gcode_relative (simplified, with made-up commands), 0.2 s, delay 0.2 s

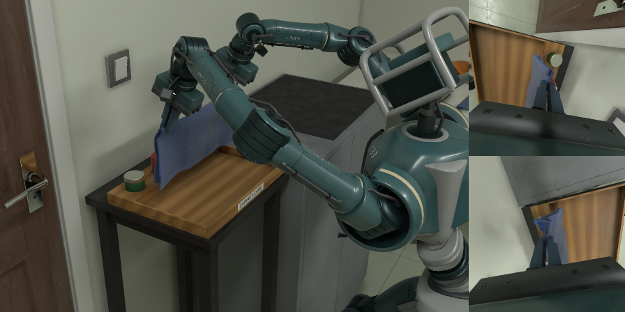R 563 10 215, 39 0 -92, -92 0 -39, 6. L 561 255 216, 38 1 -93, 93 0 38, 5. Base. Camera -233 1228 767, 47 -76 -45, -85 -53 0

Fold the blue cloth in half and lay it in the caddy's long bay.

T1 G91 G1 X9.3 Y5.7 Z-18.6 A-0.1 B-0.4 C0.4 S5.1
T2 G91 G1 X7.5 Y4.6 Z-20.1 A-0.1 B-0.3 C0.3 S0.0
